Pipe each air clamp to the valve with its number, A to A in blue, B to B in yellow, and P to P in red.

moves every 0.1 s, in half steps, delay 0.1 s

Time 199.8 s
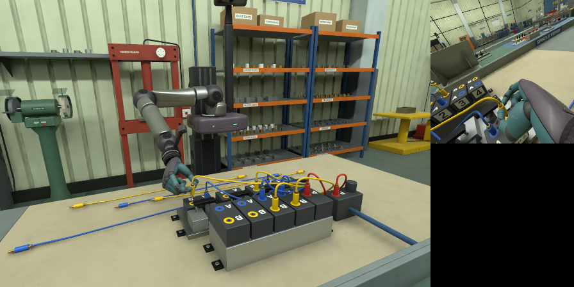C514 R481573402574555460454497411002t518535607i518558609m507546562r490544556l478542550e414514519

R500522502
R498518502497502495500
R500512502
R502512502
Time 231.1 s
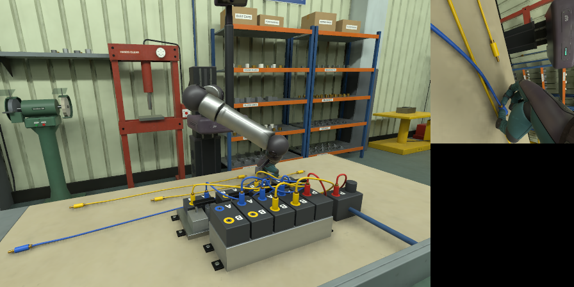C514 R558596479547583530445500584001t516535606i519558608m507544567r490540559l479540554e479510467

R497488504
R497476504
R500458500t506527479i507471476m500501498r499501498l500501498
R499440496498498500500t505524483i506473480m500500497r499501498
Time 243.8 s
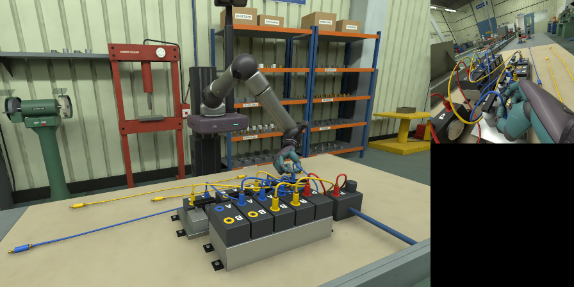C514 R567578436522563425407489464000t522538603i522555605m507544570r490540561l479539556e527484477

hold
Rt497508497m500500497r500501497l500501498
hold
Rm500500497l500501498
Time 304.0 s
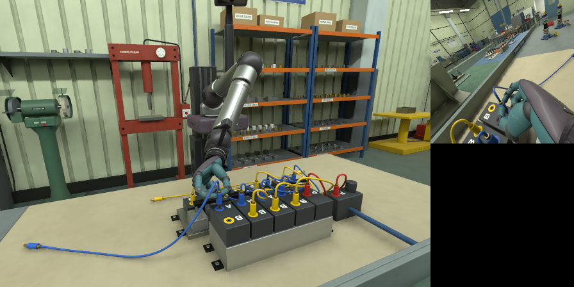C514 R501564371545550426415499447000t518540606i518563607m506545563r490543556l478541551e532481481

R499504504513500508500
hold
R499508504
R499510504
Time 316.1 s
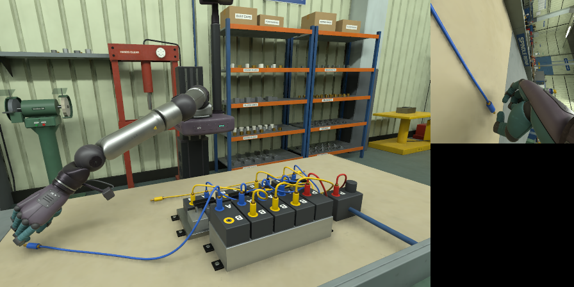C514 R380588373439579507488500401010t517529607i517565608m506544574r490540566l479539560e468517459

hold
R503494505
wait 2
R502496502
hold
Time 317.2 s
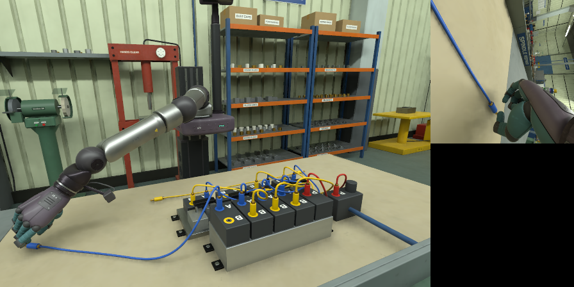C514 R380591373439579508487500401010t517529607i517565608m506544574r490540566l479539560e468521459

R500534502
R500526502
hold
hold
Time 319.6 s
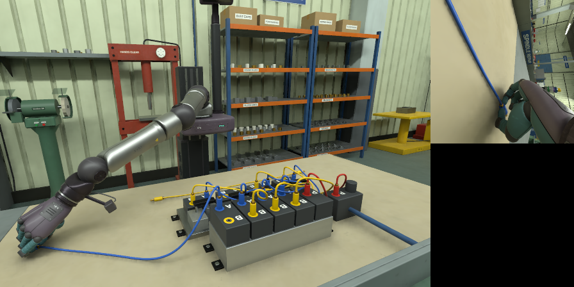C514 R380596373439579509486500401001t517536606i518559608m507544567r491540559l479540554e467526460

R499486504i507471476m500500497r499501498l500501498
R502474502t504527478i507472477
R510458501t503524482i506475481m500501497r500501498l500501498
R520444503t502521485i505478485r500501498l500501498
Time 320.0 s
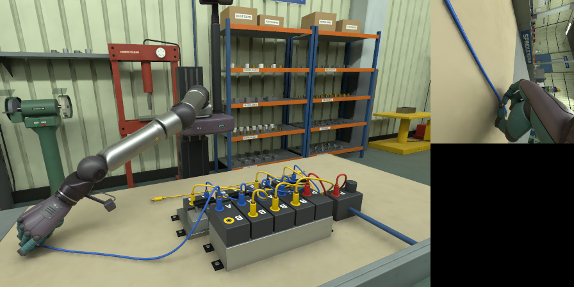C514 R379594373439579509486500401001t518536607i518559608m507544564r490540557l479541552e468524460

R532432505497504495500t501517489i504482489m500501497r500501498e540438492
R538424506490510486500t500514491i503485491m500501499r500501499l500501499
R542426506483514477500r499502500
R539432508478518470500
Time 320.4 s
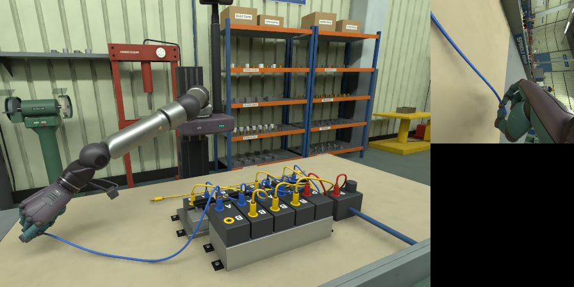C514 R384584373442581508483497402002t518535607i519558608m507545561r490542555l478542550e475512459

R537440508477520466500
R537444508475520464500
R536444505477518466500
R535444507480514473500t502514492i502485490m500500501l500500501
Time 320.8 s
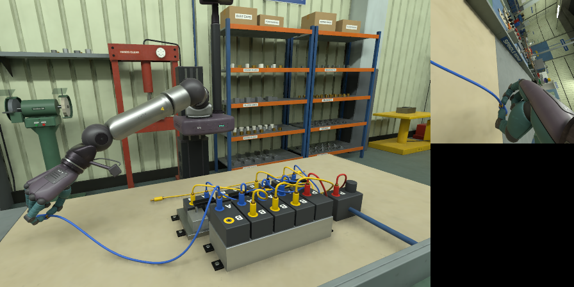C514 R392573374462592500469488406002t517535606i519558608m507546561r490543555l478542550e477499460

R530454504487510482500
R519470505
R510486503
hold
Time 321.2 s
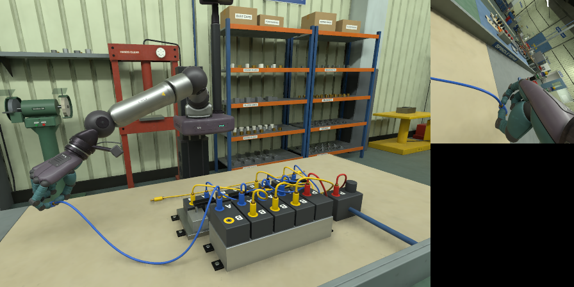C514 R396567374469595496464485408002t517535606i519558608m507546562r489543556l478542551e480493461

hold
hold
R510474512496502497500
R523450522492504497500
R538418532481508491500
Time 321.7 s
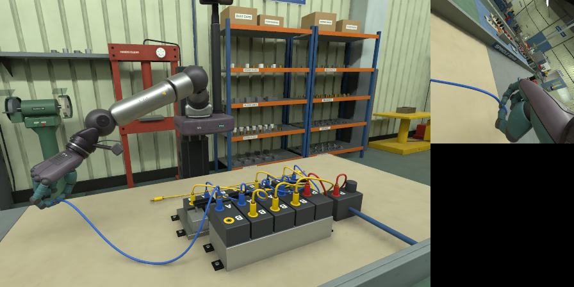C514 R397566375470595496463484408002t517535606i519558608m507546562r489543556l478542551e481490462

R547404539470512487500e527374549
R550394544462516482500e516356565
R553392549461516480500e519366574
R553392551461518480500e542398569
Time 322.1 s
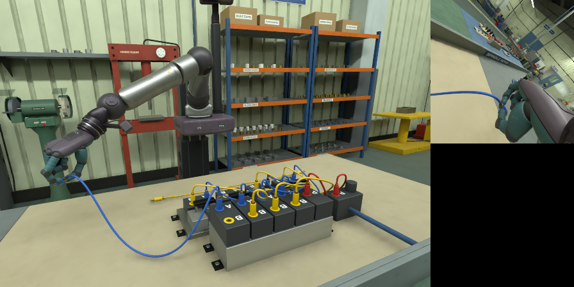C514 R405550380476595481455472415002t517535606i519558608m507546562r489543556l478542551e485468471

R553392549459518480500t503516491i502483489e566428561
R551392548459518478500t503519488i503481486e574444560
R552390546461518476500t504522486i504478484e563440566
R552392546468516469500t504525483i504476481
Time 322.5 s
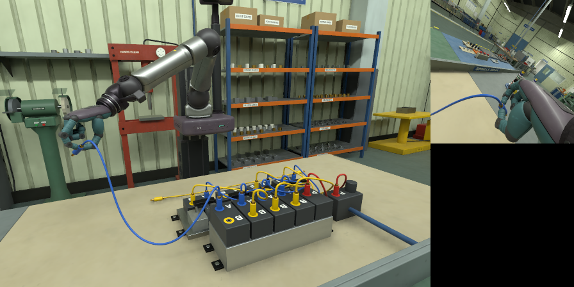C514 R414532387485591461443460428002t517535606i519558608m507546562r489543556l478542551e497457482

R554394547475516462500t505527480i506474478
R560400545481514455500t505530476i507472475
R568406543483512453500
R580418534484510457500t505531475i507471474
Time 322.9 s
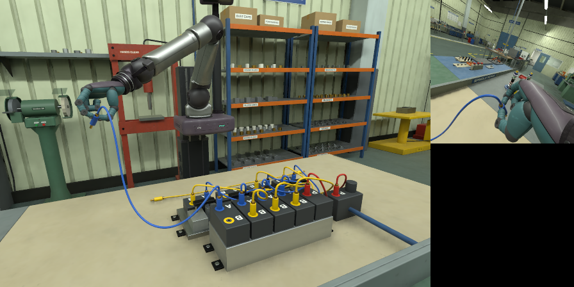C514 R424515394500586449428464440002t518535607i519558608m507546562r489543556l478542551e489437502

R585428529486510461500e406436623
R596444523485510463500e443460597
R608460520486510459500t504527479i507472477
R623476519484510457500t503523483i506475481m500500498r500501498l500500499
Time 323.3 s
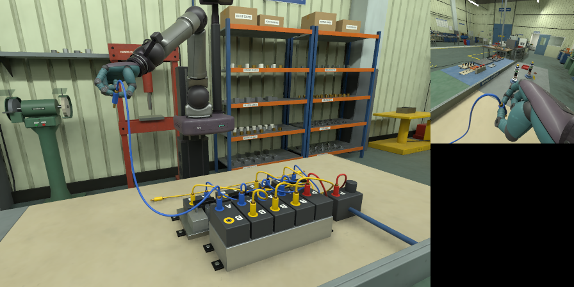C514 R441502399517578440417479449001t519536607i518559608m507546562r489543556l478542551e477428520

R627488513483510455500t502519486i505478485m500501498l500501498
R632498512484510457500t501516490i504482489
R634500508486510459500t500515490m500500501l501500500e535496522
R636500509489508468500i503484489r500500501l501499501e526496518
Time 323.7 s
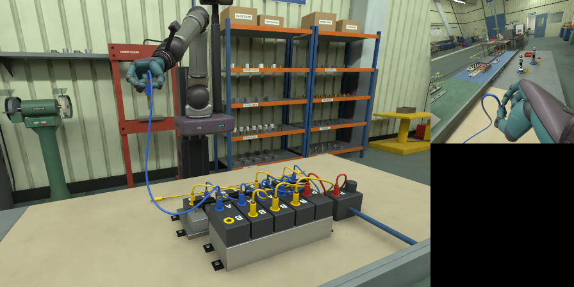C514 R461500400530567432411494454002t519535607i518558608m507546560r490544554l477543549e484427526

R636500509
R638500509
R641500507
R642500507500500498500
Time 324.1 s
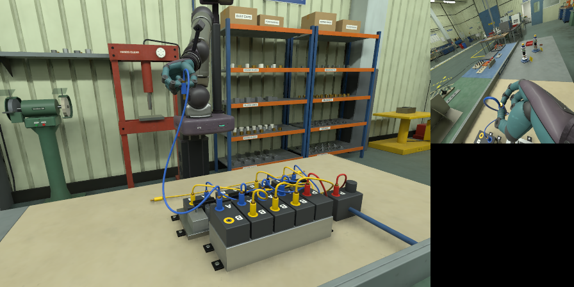C514 R484500401535561429410502457002t518535607i520558608m507546562r490544555l478542550e487427527

R642498507
R640498509
R640498509
R640502509
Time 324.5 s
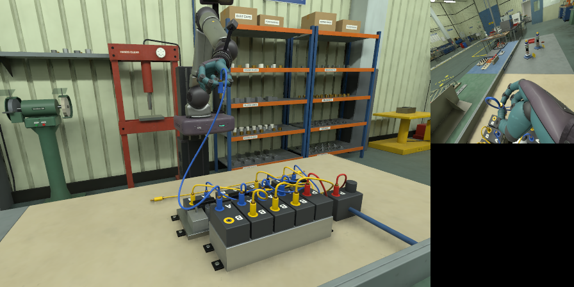C514 R508500402535561429410503457002t518535607i520558608m507546562r490544555l478542550e493428526

R640506509
R632522510
R620548510
R590568510
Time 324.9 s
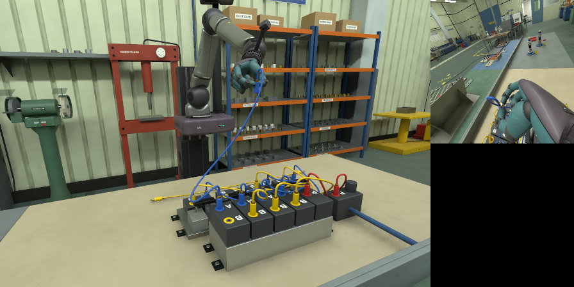C514 R532502403535561429410503457002t518535607i520558608m507546562r490544555l478542550e502432521

R551576508e582538492
R517572507e602542521
R501566506e617548542
R495568507e625562545
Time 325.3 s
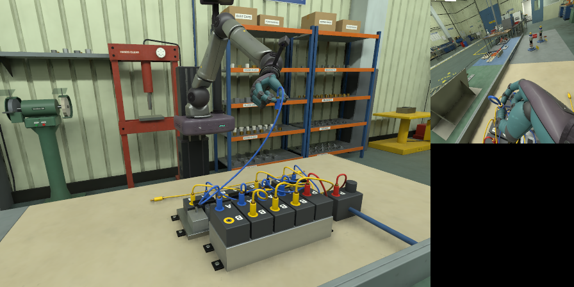C514 R541515404535561429410503457002t518535607i520558608m507546562r490544555l478542550e518439522

R483588507e639588545
R468610509t503515491i502483489m500499501r500500501l501500501e647618543
R458622512e644640538
R449622519e625650531
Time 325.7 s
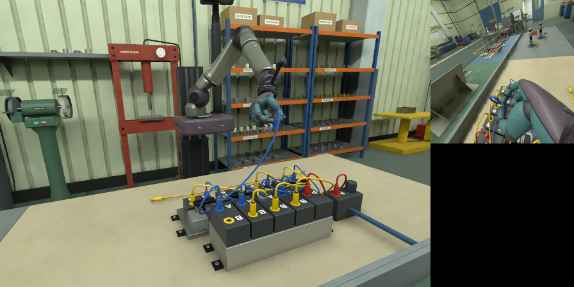C514 R539531405536561429410503457002t518535607i519558608m507545562r490543556l478542550e541456529

R438618525e603652526
R428614534
R419606542
R418600546e549626513
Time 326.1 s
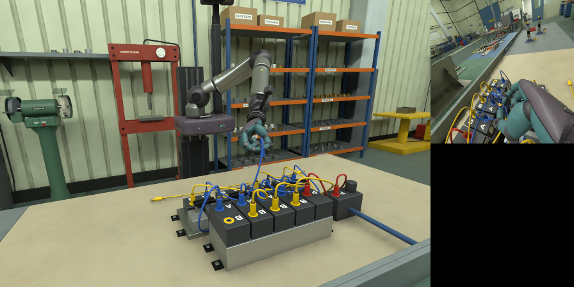C514 R529552409536561429410503457002t519534607i518557608m507545562r490543556l478542551e557481533

R425596543e535612507
R440590533e524596500
R462576521e512572490
R480556511e507550493
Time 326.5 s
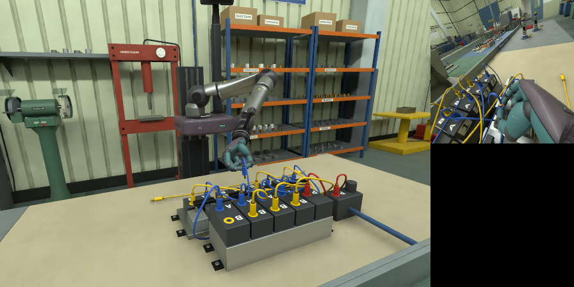C514 R517569416536561429410503457002t519534607i518557608m507545562r490543556l478542551e562498534

R491532505e503524494
Rt500516491i503484490e501508496
hold
hold
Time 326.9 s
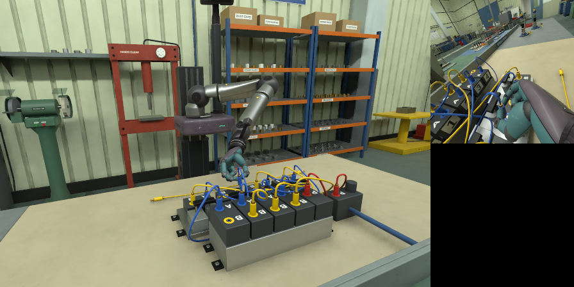C514 R516573417536561429410503457002t519534607i519557608m507545562r490543556l478542551e562502533

hold
hold
hold
hold
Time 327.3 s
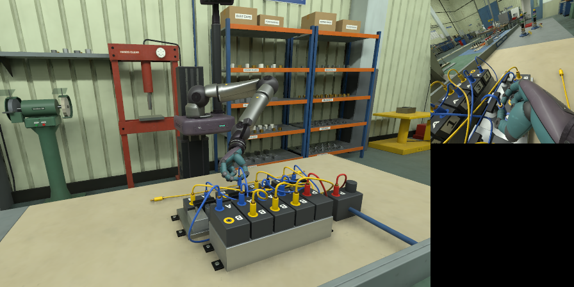C514 R516573417536561429410503457002t518534607i520557608m507545562r490543556l478542551e562501533

R496500499
hold
hold
hold
R496508499493496507500e504542511
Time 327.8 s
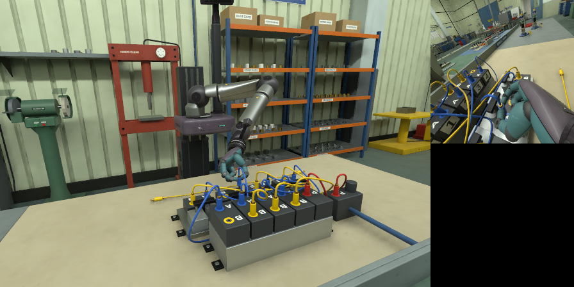C514 R516574416536561429410503457002t518534607i520557608m507545562r490543556l478542551e562501532

R494516499488490512500
R494518499
R496514499493494507500
R498512500e502518500
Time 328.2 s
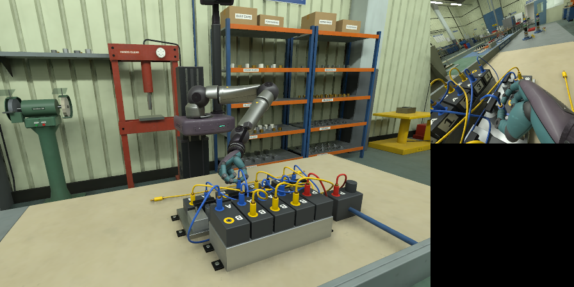C514 R515576416535559427412495453002t518534607i520557608m507545562r490543556l478542551e563512535

R498514502e503508496
Re499498494
Rt502518490i503483488
Rt502521487i503480485
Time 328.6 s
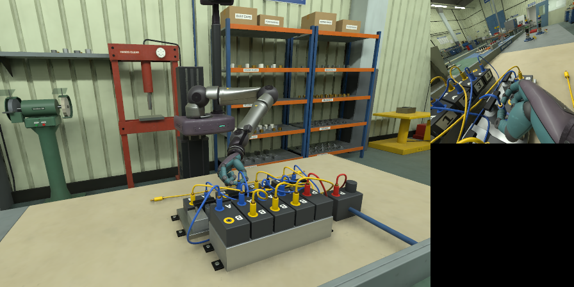C514 R515577416535559427412494453002t518534607i520557608m507545562r490543556l478542551e563512535

R498504500t503524484i505478482
Rt503527481i506476479
Rt504529478i507474477
Rt504532475i508472474
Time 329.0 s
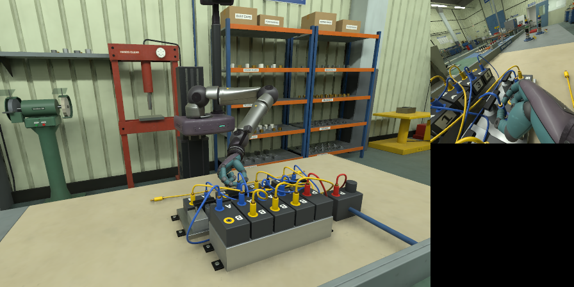C514 R515578416535559427412494453002t519534607i518558608m507545562r490543556l478542551e563512535

R500502502
R500506502
R500508502i508471473
R500510502
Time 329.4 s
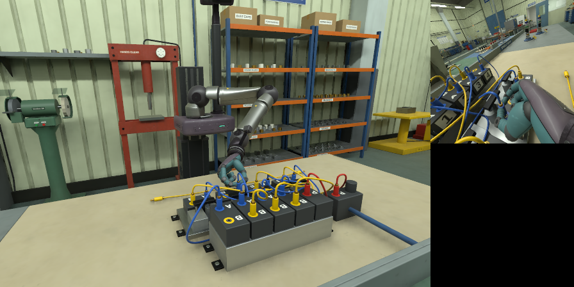C514 R516578416535559427412495453001t519536607i518559608m507545562r490543556l478542551e563513535

R500512502
R500514502t503529476
R500516502
R498512500
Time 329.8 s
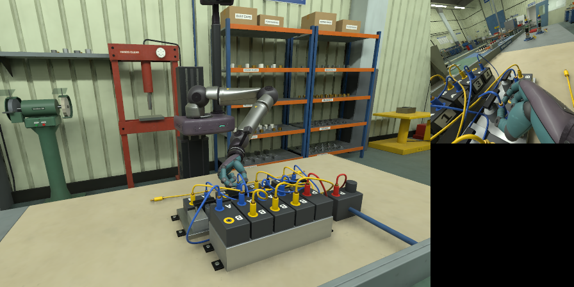C514 R516579416535559427412495453001t519536607i518560608m507545562r490543556l478542551e563514535

R498512502
hold
hold
hold
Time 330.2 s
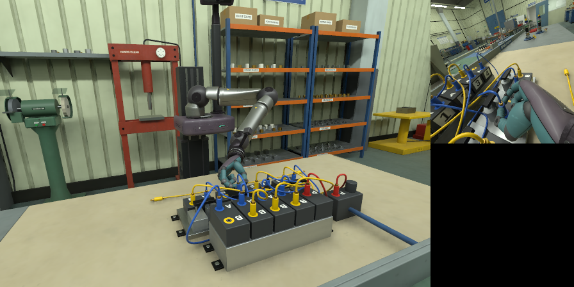C514 R516580417535559427412495453001t521537606i518560607m507545562r490543556l478542551e563515535

hold
hold
R498498500t500519488i505479487
R498494500t500504498i501496498
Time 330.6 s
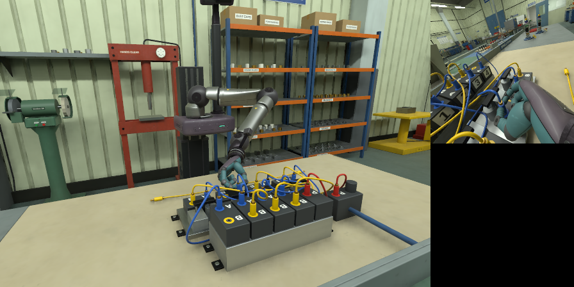C514 R516580417535559427412495453001t521536607i518560608m507545562r490543556l478542551e563515535

Rt500498500i500502500
R498494500t500496500i499504500
R496490499t500496500i499505500
R496484499
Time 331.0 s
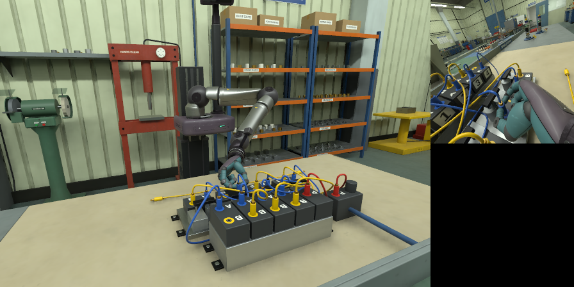C514 R516580416535559427412495453006t520533607i518563608m507545562r490543556l478542551e563514535

R496478499495500509500t499497500i500501500m500499505r500500503l500499501
R496474499491500519500t498498500i500499500m500498507r500498506l501498505
R498480500491500519500m500498508r500496505l500498504
Rm500500506r500498505l501498506
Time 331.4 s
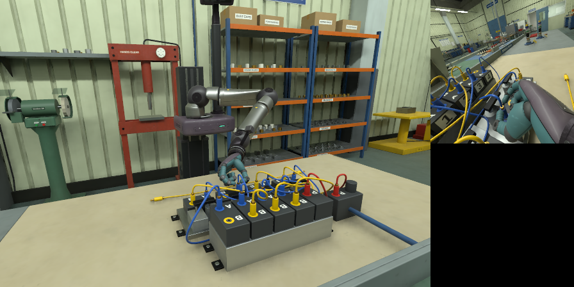C514 R515576416531559425413486453008t519531607i518564608m507543569r490541561l479540555e563518539

Rt499500500m500501504r500500502l500499504
Rm500501503r500501503l501499504
Rr500500502l500500502
hold
Rt500505500i501495500r500499501
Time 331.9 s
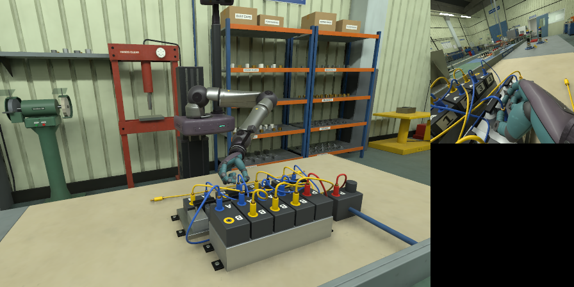C514 R515576416530559425413484454008t518531607i518563608m507544574r490541565l478539560e563519540

R496500501
Ri501495500
Ri500497500
Rt500501500
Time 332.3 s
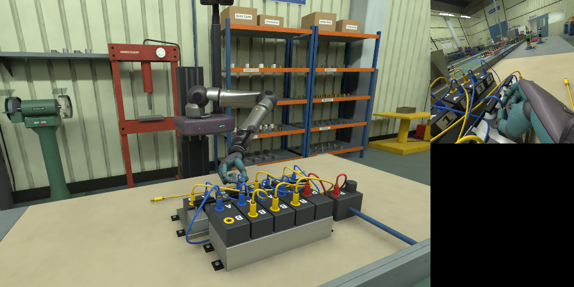C514 R515576416530559425413484453001t518535607i519558608m507544574r490540566l478539560e563519540

Rt500497500
Rt500502498i501495498m500500499r500500499l500500499
Rt501509494i502489494m500500497r500500497l501500497
Rt502515492i503486492
Rt501512494i502489494m500500497r500500497l501501497
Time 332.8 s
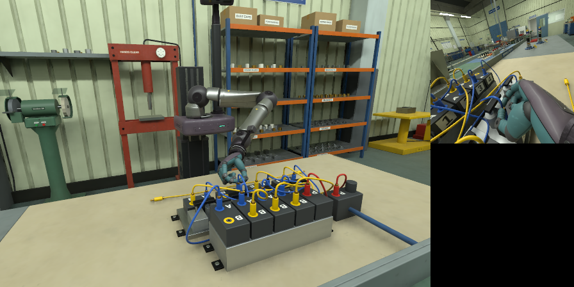C514 R515576416530559425413484454000t518535606i519555607m507544572r490540563l479539557e563519540

R498502500t500508496i501493496m500500497r500500497l501501497
R498504500t500507497i501494497m500500497
R498510500t499504498i499497498m500500497r500500497l500500498
R498516502t499503499i500497499m500500497r500501497l500500498
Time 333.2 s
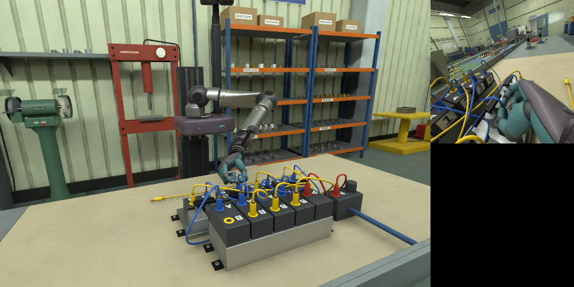C514 R515576416530559425413484454000t519536606i519554607m507544568r490540561l479540555e563520540

R500522502t499502499m500500497r500501498l500501498
R502528500t499501500i500498500m500500499r500502499l500501500
R504532501m500500501r500501501l500500501
R504536499m500500502r500500502l500499502
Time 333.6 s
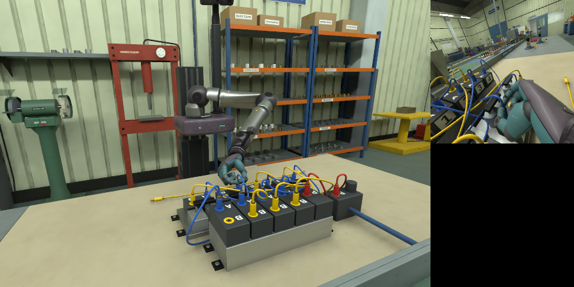C514 R515577416530558424413484454000t521537604i519555607m507544566r490541558l479541553e563522540

R504536499t497502500i500496499
R502530500t498503500i501495499m500500499r499501499l500500499
Rt497505499i501493499m500501498
Rt498507498i502491498m500500497r500501498
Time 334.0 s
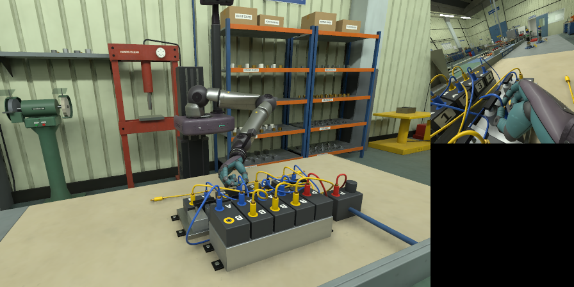C514 R516578415530558424413484454000t521537604i519555606m507544567r490542559l478540554e563524540

Rt497508497i501490497m500501498r500501498l501501498
Rt497508497m500501498r500501498
R500524500l500501499
R497518504t497504499i501495499m500499502r500499501l500500501
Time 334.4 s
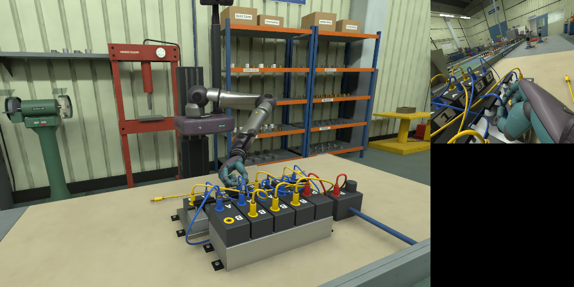C514 R516578415530558424413484454000t521538604i519555606m507545564r490543557l479541552e563523540

R497506504t497497502i500503501m499500506r500498504l501497503
R495500503t497492502i499508502m499498508r500499506l500499504
R493494503t496491503i498509502m500499508r500499504l500499504
R494490501t495491502i498509502m500498504
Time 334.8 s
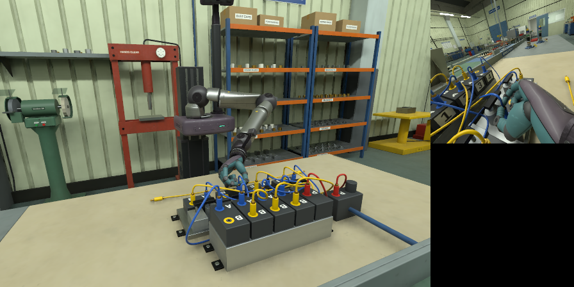C514 R516578416530559425413484453003t521534605i519560607m506544570r490541561l478539555e563522540

R495484503t498496501i499504501m500500502r500500502
R494470511t500500499i500501500m500501501r500500502l501500502
R487452520i500499500r500500502
R469432532501496504500r500500502
